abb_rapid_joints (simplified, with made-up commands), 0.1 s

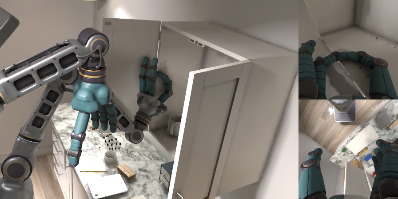R joints -48 21 4 61 -15 113 -42, 443 88 716, 0 0 -100, 0 100 0, 202, tips 0 -119 232, 37 116 235, 0 116 235, -37 116 235. L joints 24 11 -2 118 13 -109 -21, 561 696 776, 21 62 75, 55 56 -62, 0, tips 0 13 207, 37 -131 230, 0 -9 210, -37 -125 232. Torso joints 159. Camera 822 -702 1311, -21 88 -43, 96 28 10
T_ROB_R: MoveAbsJ [-48.0,21.0,3.8,60.8,-14.9,113.5,-42.4], v10, fine, tool0;
T_ROB_R: g_MoveTo 201.7;
T_ROB_R: Set_thumb [0.0,-119.0,232.1];
T_ROB_R: Set_index [36.8,116.4,234.7];
T_ROB_R: Set_middle [0.0,116.4,234.7];
T_ROB_R: Set_ring [-36.8,116.4,234.7];
T_ROB_L: MoveAbsJ [24.0,11.1,-1.9,118.1,12.7,-109.0,-21.2], v10, fine, tool0;
T_ROB_L: g_MoveTo 0.0;
T_ROB_L: Set_thumb [0.0,12.9,207.1];
T_ROB_L: Set_index [36.8,-130.9,229.5];
T_ROB_L: Set_middle [0.0,-9.3,209.8];
T_ROB_L: Set_ring [-36.8,-124.8,232.0];
Set_torso [158.9];

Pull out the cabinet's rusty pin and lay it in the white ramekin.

T_ROB_L: MoveAbsJ [23.7,11.2,-1.7,118.0,12.8,-108.9,-21.5], v30, fine, tool0;
T_ROB_L: g_MoveTo 0.3;
T_ROB_L: Set_thumb [0.0,-1.0,198.5];
T_ROB_L: Set_index [36.9,-124.0,232.5];
T_ROB_L: Set_middle [0.0,12.7,195.8];
T_ROB_L: Set_ring [-36.9,-121.3,233.5];
